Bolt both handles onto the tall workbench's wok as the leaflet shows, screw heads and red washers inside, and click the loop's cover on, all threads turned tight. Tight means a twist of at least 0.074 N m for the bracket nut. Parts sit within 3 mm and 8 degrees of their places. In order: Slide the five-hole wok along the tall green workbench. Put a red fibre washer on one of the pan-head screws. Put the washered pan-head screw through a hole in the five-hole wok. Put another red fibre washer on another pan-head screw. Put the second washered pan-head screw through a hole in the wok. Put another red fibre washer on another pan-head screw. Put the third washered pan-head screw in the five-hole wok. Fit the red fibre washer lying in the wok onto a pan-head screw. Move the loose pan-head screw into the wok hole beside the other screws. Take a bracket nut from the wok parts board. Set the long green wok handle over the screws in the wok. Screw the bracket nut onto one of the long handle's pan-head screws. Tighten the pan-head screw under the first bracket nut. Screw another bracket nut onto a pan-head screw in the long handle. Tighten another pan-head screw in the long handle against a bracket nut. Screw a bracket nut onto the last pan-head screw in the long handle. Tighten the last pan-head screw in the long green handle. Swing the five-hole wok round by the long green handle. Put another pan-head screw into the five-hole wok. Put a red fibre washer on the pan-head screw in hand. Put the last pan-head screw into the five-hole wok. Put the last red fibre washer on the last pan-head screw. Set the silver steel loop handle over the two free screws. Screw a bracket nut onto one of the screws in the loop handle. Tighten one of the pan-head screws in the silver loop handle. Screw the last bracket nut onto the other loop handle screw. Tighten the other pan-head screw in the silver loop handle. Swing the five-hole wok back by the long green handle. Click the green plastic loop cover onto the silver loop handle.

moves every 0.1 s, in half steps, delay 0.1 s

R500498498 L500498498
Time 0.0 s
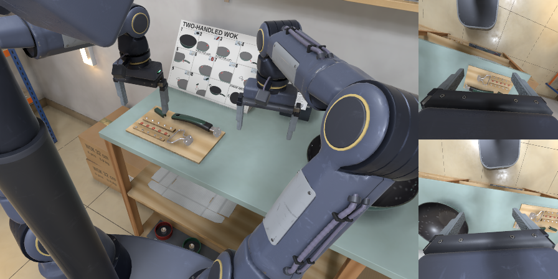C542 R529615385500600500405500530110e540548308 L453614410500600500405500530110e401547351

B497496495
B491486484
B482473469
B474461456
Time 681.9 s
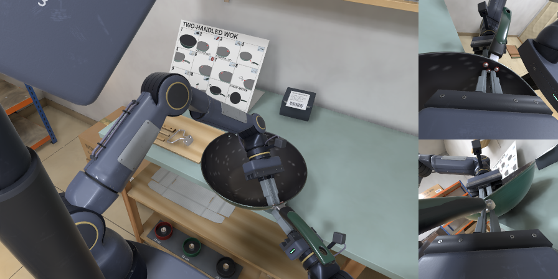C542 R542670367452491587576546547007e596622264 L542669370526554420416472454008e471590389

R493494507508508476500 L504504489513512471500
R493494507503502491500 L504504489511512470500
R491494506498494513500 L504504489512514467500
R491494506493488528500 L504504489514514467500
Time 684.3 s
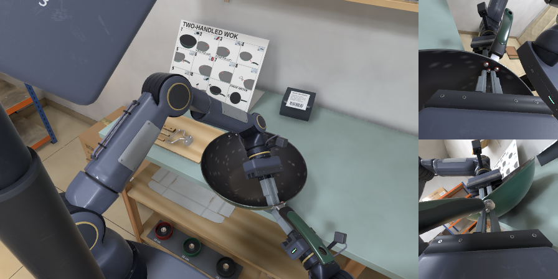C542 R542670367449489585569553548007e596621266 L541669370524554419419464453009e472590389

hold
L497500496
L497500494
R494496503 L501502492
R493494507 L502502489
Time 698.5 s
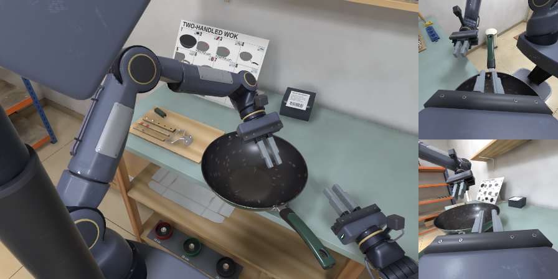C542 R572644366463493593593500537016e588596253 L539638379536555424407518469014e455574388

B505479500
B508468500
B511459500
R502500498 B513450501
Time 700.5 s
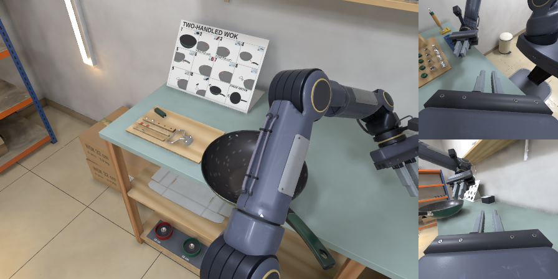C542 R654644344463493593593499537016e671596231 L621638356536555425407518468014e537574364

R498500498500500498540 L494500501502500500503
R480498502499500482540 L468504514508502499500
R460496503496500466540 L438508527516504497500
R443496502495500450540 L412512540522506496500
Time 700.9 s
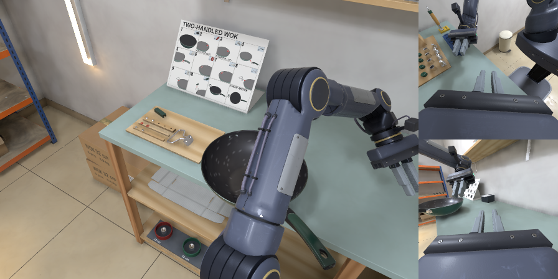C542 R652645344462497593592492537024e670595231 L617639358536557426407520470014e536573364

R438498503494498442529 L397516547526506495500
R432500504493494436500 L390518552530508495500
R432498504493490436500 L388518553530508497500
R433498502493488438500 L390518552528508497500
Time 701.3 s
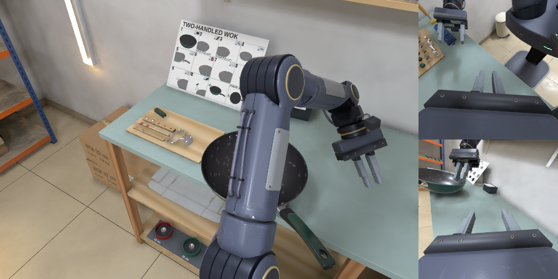C542 R639644344463516591581458540060e666586231 L597642367535569437406528479017e523566362

R433498502493486438500e477464506 L390516552528510497500
R433500502493482438500e479468510 L390514552528510497500
R433500502491480441500e482468515 L390512552530510499500
R433498502492478443500e484468523 L390508552528510499500
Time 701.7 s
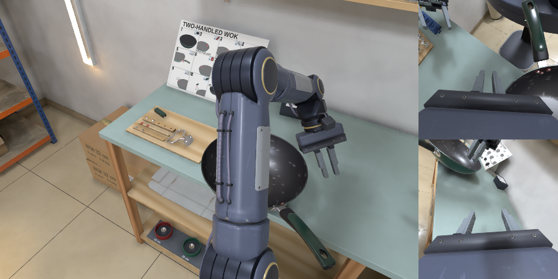C542 R626645345465536586551430550060e661578232 L574646378533579449406533491017e510561358

R433496500491474441500e481466530 L388506553529512501500
R433498500490472443500e458440546 L390504552529512501500
R435498500490470447500e422408563 L391504552529512501500
R447498501493474459500 L412502540522508500500
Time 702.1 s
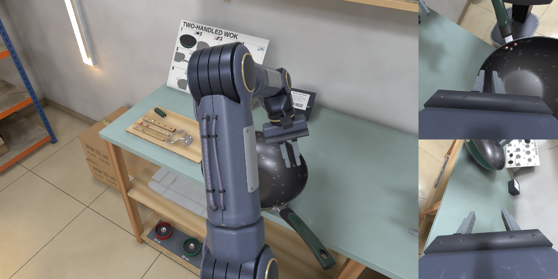C542 R613644345469555577509421561060e656570238 L552647389530589464406534505017e500557352

R461498499494480469500 L434502530516506501500
R469498497493484475500 L447500524514506501500
R469498497494482477500 L448500526514506501500
R467496500496482478500 L449500523513506502500
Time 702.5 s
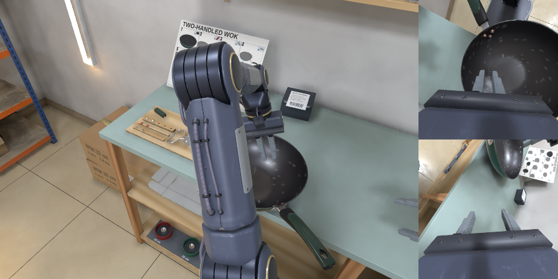C542 R605644345472566570482425563060e638554248 L538648396528592474406532514017e495555348

R471498499496482478500 L451500523513506502500
R471498497494482479500 L453500521513506502500
R471498497494482481500 L453500521513504502500
R469498497494482479500e470490514 L451500523513504502500
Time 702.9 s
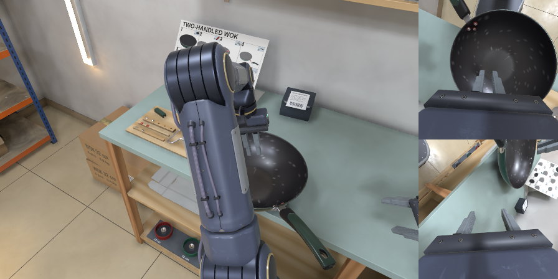C542 R599644345473572564463431562060e627548251 L528648401526595481407530520017e492555346

R465498498491478475500e472490515 L440500527514506501500
R457498498491472471500 L429502533519508503500
R451498497490466467500 L416502540521510502500
R445496498487460464500 L405502546525512504500
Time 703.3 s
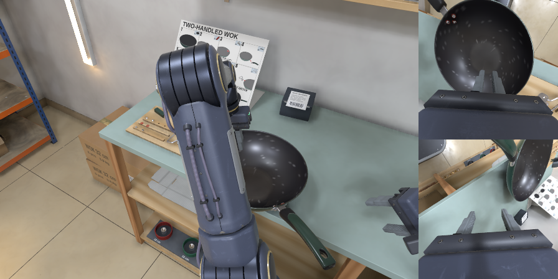C542 R592644345477580556441443557060e621546254 L515649407524597490407526528017e489555344

R438494497483454462500 L393500552527512505500
R437494497483450462500 L390500552527512505500
R437496497482448467500 L393504552525512506500
R436496495480446469500 L393514550526512508500
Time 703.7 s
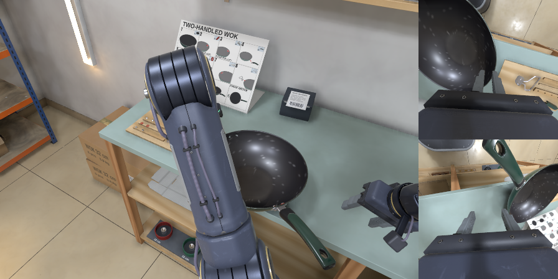C542 R580643345484590540413468538060e614545261 L493649417521598506410517540017e485556344

R436496495481446471500 L399528549526512508500
R436494495479446473500 L407544545526510508500
R436494495478446478500 L420550539521508506500
R438494495476446482500 L440544527515506505500
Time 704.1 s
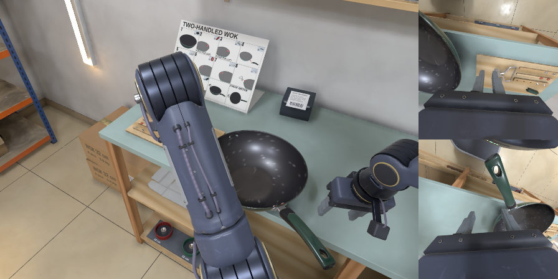C542 R566642345492597521401490505060e608545272 L473656427517596521413505549017e480560348

R440496495477446484500 L462528515511504504500
R446502495479450485500 L483512505
R457510496482458489500
R475520496489476496500
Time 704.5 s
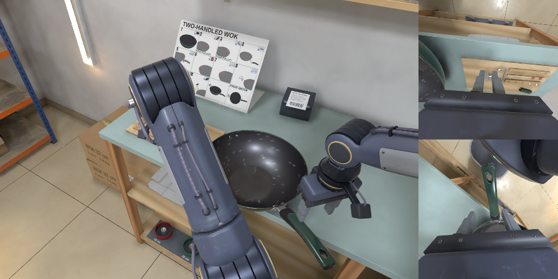C542 R555642344499600504405500469060e601548285 L465662431516595526414500551017e477564352

R489522498496490499500
R497514496
R499504496500500500500
L502498498
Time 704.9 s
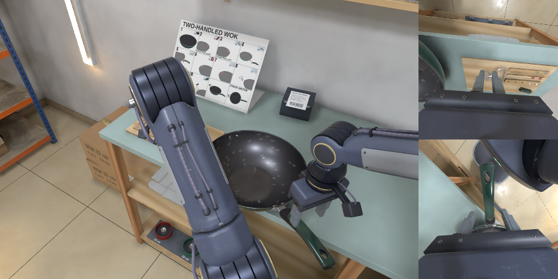C542 R552646344500600500407500462060e598551291 L466662431516595527414500551017e477564352

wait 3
R504500497 L503496495
L505496495
hold
R501498496
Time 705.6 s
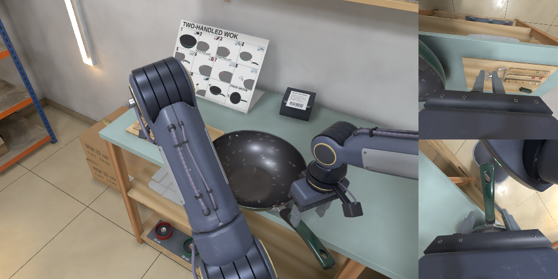C542 R552646344500600500407500462060e598551291 L466661430516595527414500551017e477564351

hold
hold
R501510496
R503520495
R505532493
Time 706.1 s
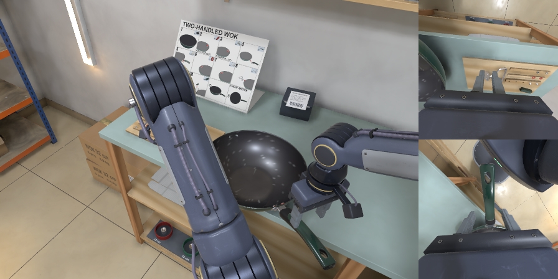C542 R553647344500600500407500462060e598551291 L466661430516595526414500551017e477564351

R507536493
R507540493
R505536493
R505528493
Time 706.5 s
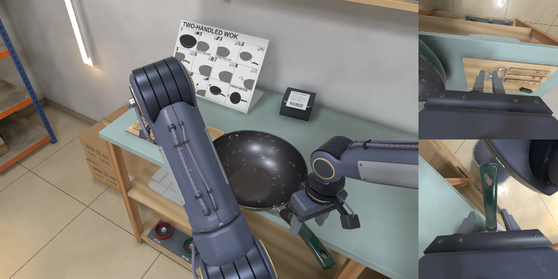C542 R554655343500600500407500462060e597552293 L466661430516595526414500551017e477564351

R503518495
R501510496
hold
hold
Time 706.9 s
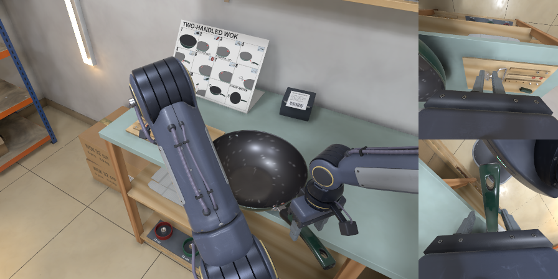C542 R554658342500600500407500462060e596553295 L466661430516595526414500551017e477564351

R502498498500500500492
hold
hold
R500498498500500500492
hold
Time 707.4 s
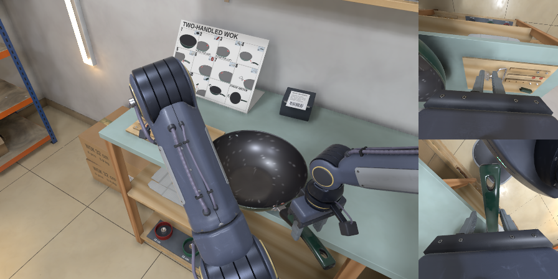C542 R554658342500600500407500462052e596553295 L466661430516595526414500551017e477564351

R499498496500500500492
hold
R502498498500500500492
hold
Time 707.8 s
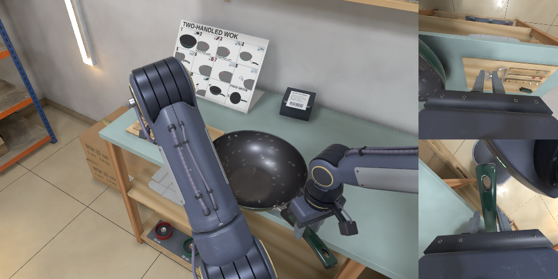C542 R554658342500600500407500462038e596553295 L466661430516595526414500551017e477564351

R502500498500500500492
hold
R501500496502500500492
hold
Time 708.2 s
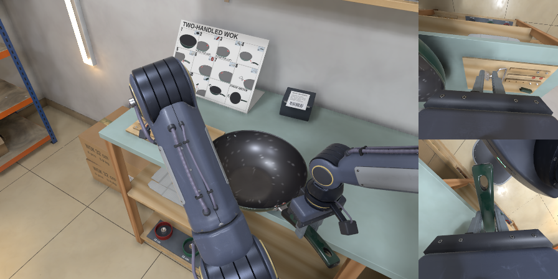C542 R554658342500600499407500462029e596553295 L466661430516595526414500551017e477564351

hold
hold
R508498501500496500500
R518498507500492500500
R533500514500486500500
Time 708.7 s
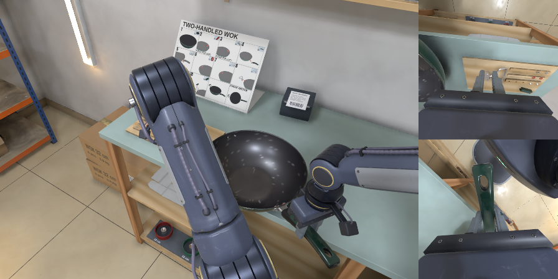C542 R555658342500600500408500461029e597553295 L466661430516595526414500551017e477564351

R545500526502480500500
R560500540502474500500
R568500549502470500500
R574502560502466500500
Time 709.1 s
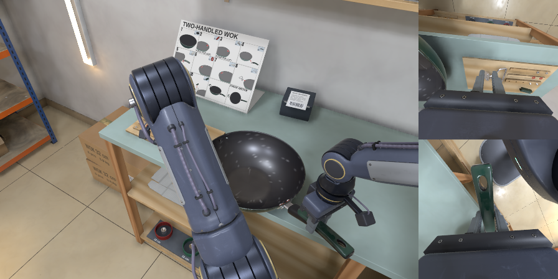C542 R563658347500600499415499447029e602554297 L466661430516595527414500551017e477564351

R578500569502462500500
R577500580502462498500
R577500590502460500500
R570500595504460499500
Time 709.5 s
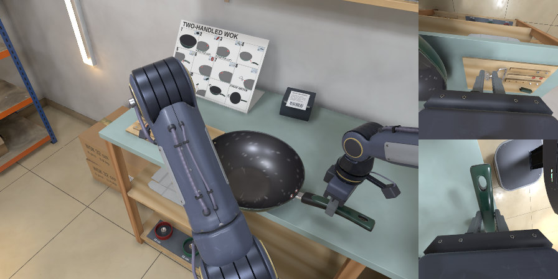C542 R577658361500600498434499425029e611560303 L466661430516595527414500551017e477564351

R562500599504460499500
R553500600504460499500
R544500600504464499500
R533500596504466499500
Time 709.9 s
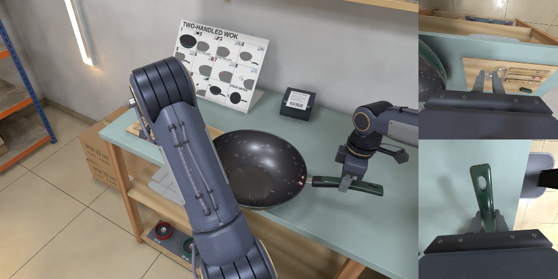C542 R590658381500600498462498408029e617571314 L466661430516595527414500551017e477564351

R526498589504470499500
R518498578504474499500
R511498563504480499500
R504500546504486499500
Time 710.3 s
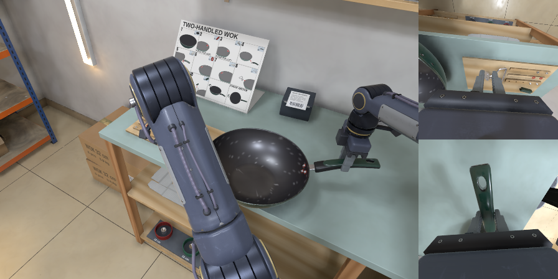C542 R596658399500600498486498401029e614585325 L466661430516595527414500551017e477564351

R503500530504494499500
R501500516504500499500
hold
hold
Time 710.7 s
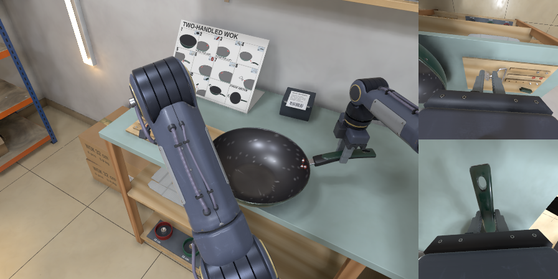C542 R596658406500600498496498400029e610592329 L466661430516595527414500551017e477564351

hold
R502498498500500500500
hold
hold
R499498496
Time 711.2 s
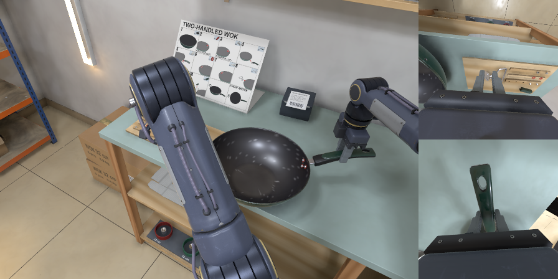C542 R596658406500600498496498400029e610592329 L466662430516595526414500551017e477564351

R499498496500502500526
hold
hold
hold
hold
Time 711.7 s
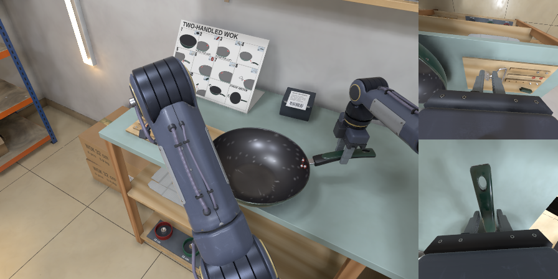C542 R596658406500600498496498400046e610592329 L466661430516595526414500551017e477564351

hold
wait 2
R500480500504504499500
R500460500
R500442500
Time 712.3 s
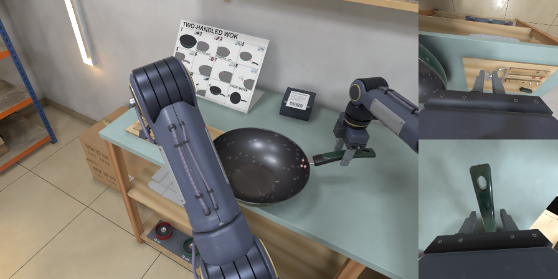C542 R596657406500600499495499400055e610592329 L466661430516595526414500551017e477564351

R500440498
R500446498
R499462496
R499480496
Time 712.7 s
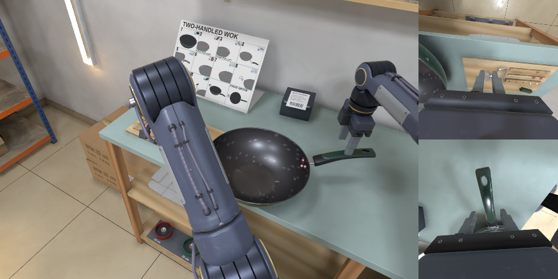C542 R596646406500600500494500400055e607589328 L466661430516595526414500551017e477564351

hold
R501498496
hold
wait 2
B500502500
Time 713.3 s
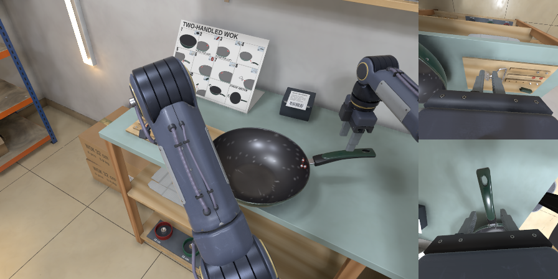C542 R596643406500600500494500400055e607589328 L466661430516595526414500551017e477564351

B500506500
B500514500
B500522500
B500530500
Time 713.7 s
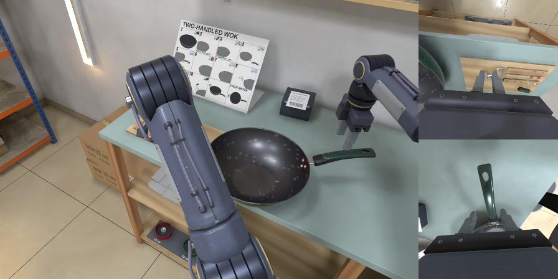C542 R593643408500600500494500400055e604589330 L463661432516595527414500551017e475564352

B500536500
B500542500
B500549500
B500556500
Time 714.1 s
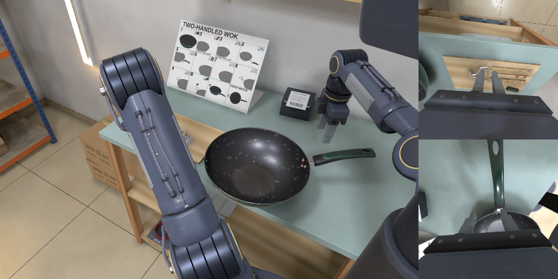C542 R580643416500600500494500400055e592589337 L450661440516595527414500551017e463564360

B500561500
B500565500
B500569500
B501572500
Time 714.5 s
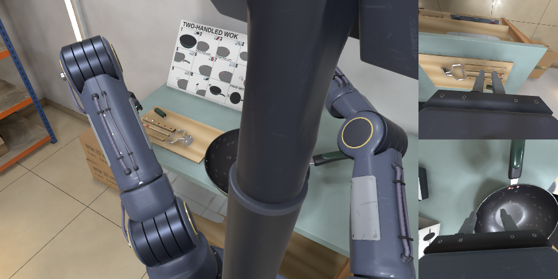C542 R558643429500600500494500400055e571589349 L428661453516595526414500551017e442564372

B501575500
B500577500
B500577500
B500576500
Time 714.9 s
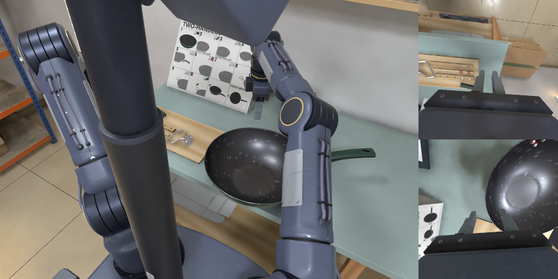C542 R531643445500600500494500400055e545589365 L401662469516595526414500551017e416564387

B500576500
B500576500
B500571500
B500569500
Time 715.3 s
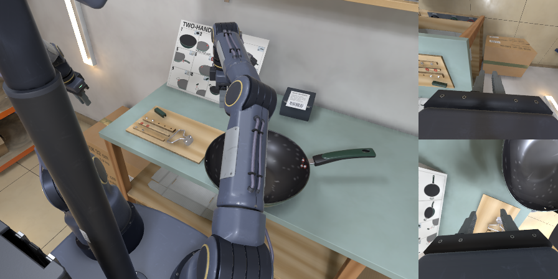C542 R504643460500600500494500400055e518589380 L375662484516595526414500551017e389564403

B500565500
B500561500
B500555500
B500550500
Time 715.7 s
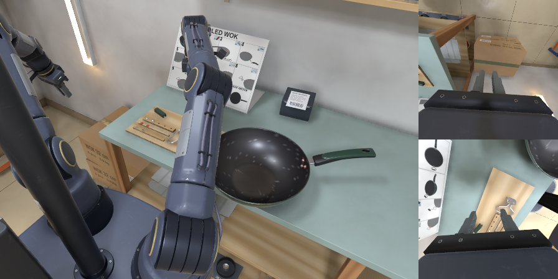C542 R482643473500600500494500400055e496589394 L352661497516595526414500551017e366564417

B500543501
B500537500
B500528500
B500521500
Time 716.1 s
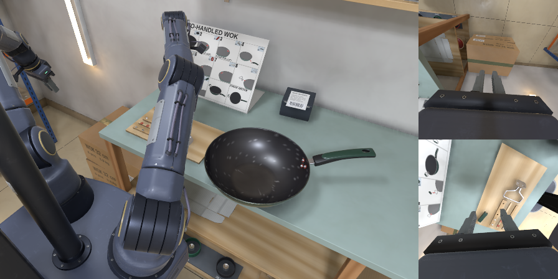C542 R467643482500600500494500400055e480589403 L337662506516595526414500551017e350563426

B500514500
hold
hold
hold
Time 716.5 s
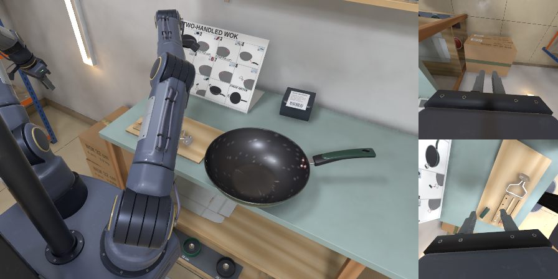C542 R463643484500600500494500400055e474589406 L333662509516595526414500551017e344563429

hold
hold
hold
hold
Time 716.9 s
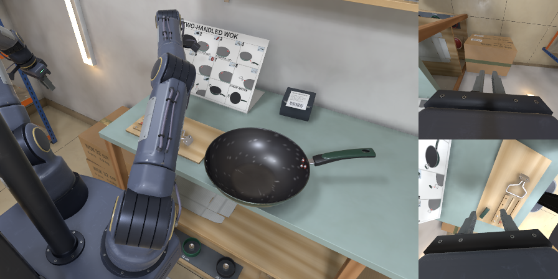C542 R463643484500600500494500400055e474589406 L334662508516595526414500551017e344564429

R490508492505488493462 L527498491
R476520488512472486500 L556498484
R465528484515460481500 L583496475
R460532483516454477500 L595496473
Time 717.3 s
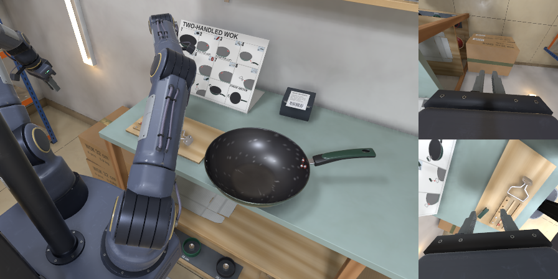C542 R460646483506600505507505400055e475585404 L341662507516595526414500551017e346562428

R456536481515452473500 L605498471
R456536481513452469500 L603498471
R456534481510452468500 L601498472
R454534482510452466500 L599496472
